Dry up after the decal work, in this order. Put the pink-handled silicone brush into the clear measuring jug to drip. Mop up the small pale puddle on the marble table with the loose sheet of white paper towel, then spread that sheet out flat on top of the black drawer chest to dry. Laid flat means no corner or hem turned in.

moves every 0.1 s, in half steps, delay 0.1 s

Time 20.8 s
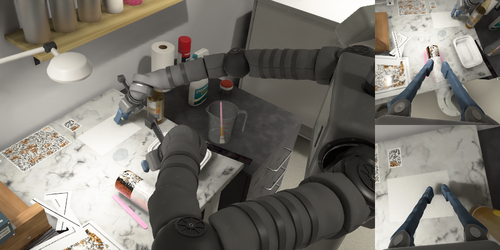C541 R447744536461587531562500578023e552661516 L486693428468579553586500552022e506615314

hold
hold
hold
hold
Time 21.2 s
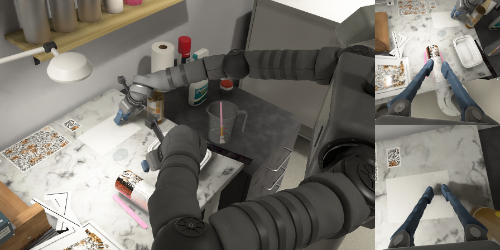C541 R447745536461587531562500578023e552662516 L486693428468579553586500552022e506615314

R501504503
R503508504
R503512504
R501514503
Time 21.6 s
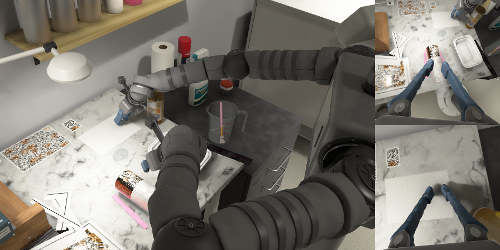C541 R447746536461587531562500578023e552662515 L486693428468579553586500552022e506615314

R502516501
R500516500
R500516500
R500500500
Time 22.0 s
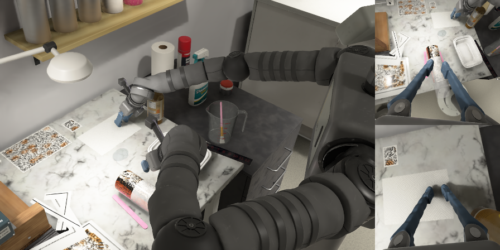C541 R447748536461587531562500579023e552663514 L486693428468579553586500552022e506615314

hold
hold
hold
hold
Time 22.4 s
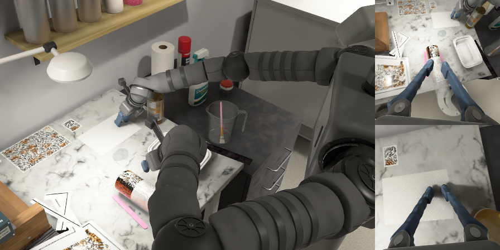C541 R448748536461587531562500579023e552663515 L486693428468579553586500552022e506615314

hold
R500504500
R500508500500500500490
R500508500500500500490
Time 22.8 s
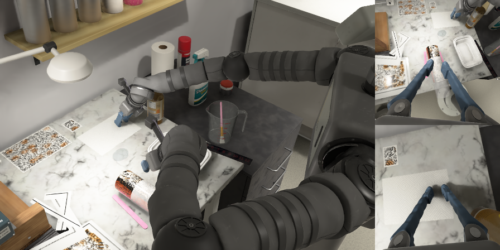C541 R447748536461587531562500578023e552663514 L486693428468579553586500552022e506615314

R500508500500500500490
R500508500500500500490
R502508501500502500494
R502508501500502500494
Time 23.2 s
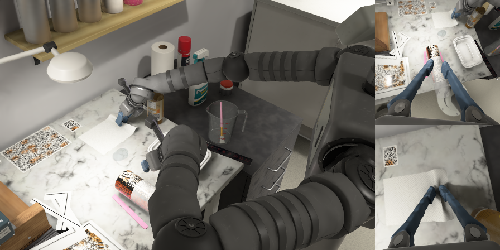C541 R447748536461587531562500578004e552664514 L486693428468579553586500552022e506615314

hold
R501506498500500500495
hold
hold
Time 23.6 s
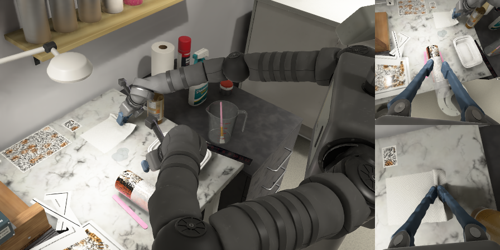C541 R447748536461586531563500578001e552664514 L486693428468579553586500552022e506615314

hold
hold
hold
hold
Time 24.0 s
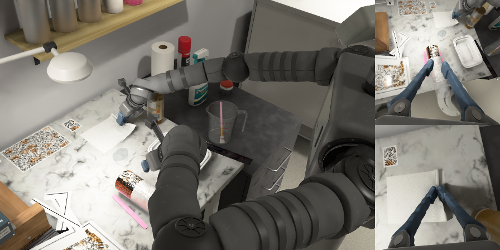C541 R447748536460586531562500578001e552664514 L486693428468579553586500552022e506615314

hold
hold
hold
hold
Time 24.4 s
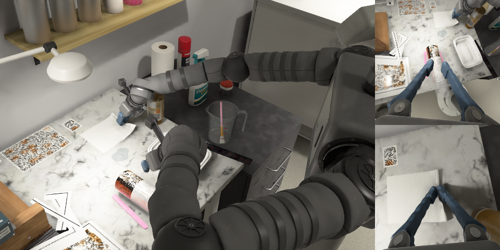C541 R447748536461586531562500578001e552664514 L486693428468579553586500552022e506615314

hold
hold
hold
hold
